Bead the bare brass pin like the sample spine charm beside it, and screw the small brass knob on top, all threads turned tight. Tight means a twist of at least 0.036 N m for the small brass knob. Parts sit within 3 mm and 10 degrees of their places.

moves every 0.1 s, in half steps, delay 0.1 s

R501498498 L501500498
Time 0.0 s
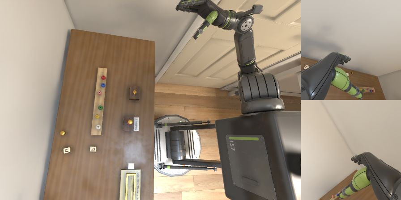C572 R557599349419523446441472576096t515488623i521606624m504606625r487607622l472604602e659643322 L476601196495530595596476513096t515512623i521394624m504394625r487393622l472396602e558633140

Rm500498500
Ri498500500m500481499r500489501l500498501
Ri496500500m500456485r500458494l502476507
Ri495500500m502445462r502437467l506446496
Rm502459456r503450447l507439468
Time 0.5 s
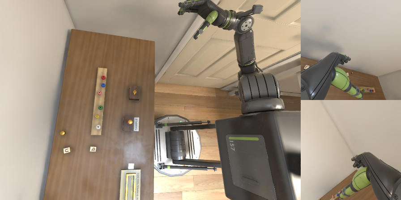C572 R557599349419523446441472576076t515488623i517605624m505552599r488550602l476562606e659643322 L476601196495530595596476513096t515512623i521394624m504394625r487393622l472396602e558633140

Ri498500500m502483469r502477457l505462455
Rl501489465
Rm500499494l500500486
Rt500501500i500499500m500500496r500501495l500501494
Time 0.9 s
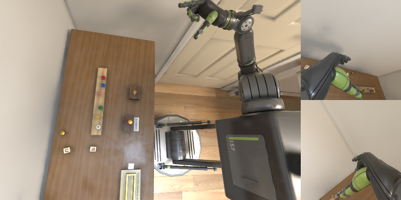C572 R557599349419523446441472576072t515488623i515605624m506544577r490539570l478538563e659643322 L476601196495530595596476513096t515512623i521394624m504394625r487393622l472396602e558633140

R485506500496494501500t500512501i500489501m500500497
R465520499489486503500t500514501i500488501
R441530494484478505500t500515501i500485501 L498498499
R422534482484472505500t500513500i500486500
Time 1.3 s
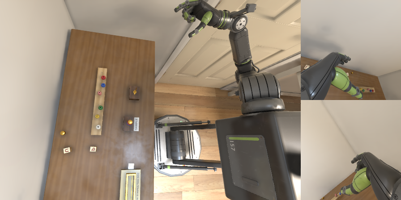C572 R548604348426516434433477570048t515504624i516589625m506544575r490540566l478539560e653645325 L476601196494530595596476513096t515512623i521394624m504394625r487393622l472396602e558633140

R413534469489470503500t500513500i500487500
R412528458492470500500t500513500i500488500
R413522450496470499500t500512500i500488500
R417518445500470500500t500510500i500494500
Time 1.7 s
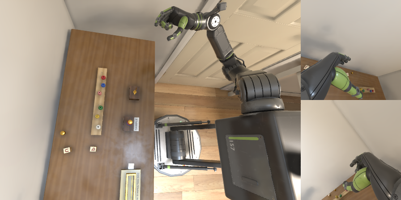C572 R532609340441512420420480556027t515517624i516575625m506544575r490540566l478539560e638648335 L476601196495530595596476513096t515512623i521394624m504394625r487393622l472396602e558633140

R420514442503470499500t500503500i500495500e431488546
R421512438505472497500t500502500i499497500
R422512434509472497500t500502499i500496499l501500499
R423510432513470498500t501517496i502484496m500500497r500500498l501500498
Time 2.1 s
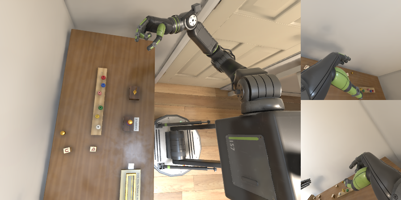C572 R513614324464517408408480533018t515523624i516569625m506544574r490540566l479539560e622645344 L476601196495530595596476513096t515512623i521394624m504394625r487393622l472396602e558633140

R427510433516470497500t500507499i500493499m500500499r500500499l500500499
R430512436518472495500t501515496i501486496m500500497r500500497l500500498
R434516442522474496500t499492502i498509502m500500502r500500501l500500501
R439516447524474497500
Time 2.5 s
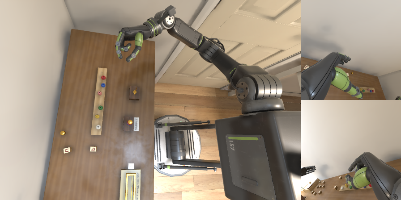C572 R500617313482529406403479513001t516535622i516558623m506544572r490540564l479539558e602638350 L476601196495530595596476513096t515512623i521394624m504394625r487393622l472396602e558633140

R444518457526476496500m500500502
R448520471526478496500
R451524483529480494500
R454526494531482495500
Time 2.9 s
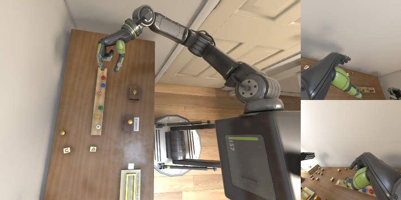C572 R487624307501549413402484489017t515524624i515569625m506544574r490540566l479539560e584631350 L476601196495530595596476513096t515512623i521394624m504394625r487393622l472396602e558633140

R457526510533486496500
R461528524533488494500
R465526537533490494500
R470524549531492493500
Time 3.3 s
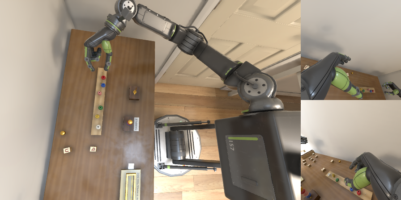C572 R479632314512568428403493478018t515524624i515569625m506544574r490540566l479539560e569624347 L476601196495530595596476513096t515512623i521394624m504394625r487393622l472396602e558633140

R478518552527496494500
R486510544521498494500
R496504526513500498500
R501500509506500500500
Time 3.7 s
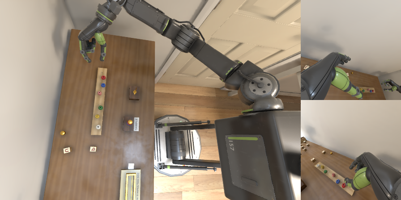C572 R476634323515576437403499476018t515524624i515569625m506544574r490540566l479539560e563618345 L476601196495530595596476513096t515512623i521394624m504394625r487393622l472396602e558633140

R502498501
hold
hold
R504510489500498500500
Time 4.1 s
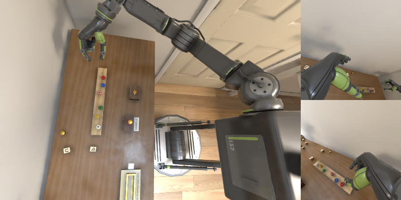C572 R476635323515577438403500476018t515524624i515569625m506544574r490540566l479539560e563618345 L476601196495530595596476513096t515512623i521394624m504394625r487393622l472396602e558633140

R508530475498496499500
R511550464494492498500
R512564455492486498500
R511562457492486498500 L503498499
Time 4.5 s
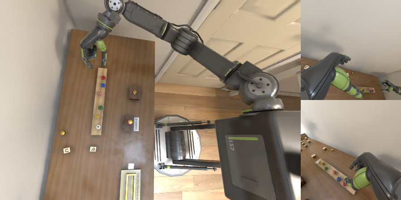C572 R478647315522574436405500468018t515524624i515569625m506544574r490540566l479539560e563623342 L476601196495530595596476513096t515512623i521394624m504394625r487393622l472396602e558633140

R511548466494490498500
R508528480
R505510491
hold
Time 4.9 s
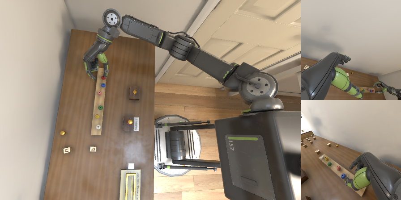C572 R479652312524572435406500465018t515524624i515569625m506544574r490540566l479539560e563627340 L476601196495530595596476513096t515512623i521394624m504394625r487393622l472396602e558633140

hold
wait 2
R503496497
R505494497
hold
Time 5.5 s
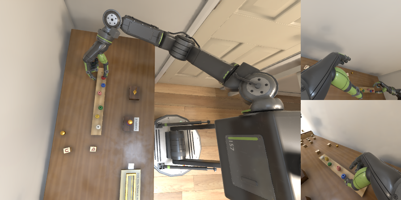C572 R480652311524572435406500465018t515524624i515569625m506544574r490540566l479539560e563627340 L476601196495530595596476513096t515512623i521394624m504394625r487393622l472396602e558633140

hold
R504500495500498500500t500501500
R508508481t501504500i501497500
R514518469t502513497i502488497m500500498r500500498l500500498e514514502
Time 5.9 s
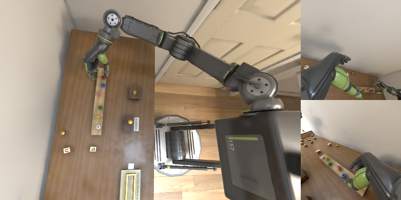C572 R480653310525572435407500464016t515525624i515569625m506544574r490540566l479539560e564628340 L476601196495530595596476513096t515512623i521394624m504394625r487393622l472396602e558633140

R515526471t501505499i501496499m500500499r500500499l501500500e516516503
R511526478t500497501i499502501m500500501r500500501e511514499
R507520485498500499500r500500501l500500501
R504514493m500500501
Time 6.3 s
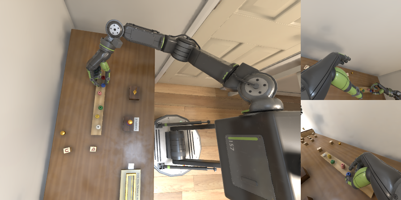C572 R482659305525572435407500464013t515528624i515566625m506544574r490540566l479539560e567631340 L476601196495530595596476513096t515512623i521394624m504394625r487393622l472396602e558633140

R503506497
hold
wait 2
Rt500507500i500494500
hold
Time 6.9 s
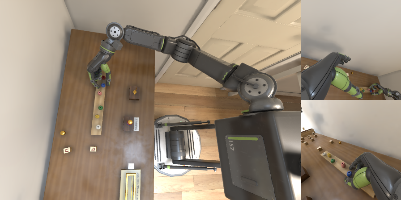C572 R482660305525572435407500464014t515526625i515567626m506544574r490540566l478539560e567632340 L476601196495530595596476513096t515512623i521394624m504394625r487393622l472396602e558633140

Rt500507500i501494500
Rt500506500i501494500
Rt500504499i501496499
Rt500507497i501492497m500500497r500500498l501500498
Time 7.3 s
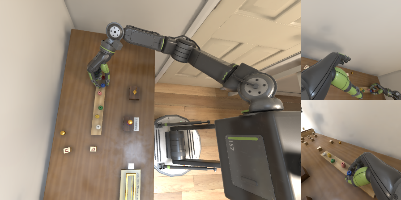C572 R482660305525572435407500464006t515532625i516562626m506544574r490540566l478539560e567631340 L476601196495530595596476513096t515512623i521394624m504394625r487393622l472396602e558633140

Rt500509496i501490496r500500497
Rt501511497i501490497m500500497r500500497l501501497
R504484499m500500497r500500497
R509460499m500500497r500500497l501500498
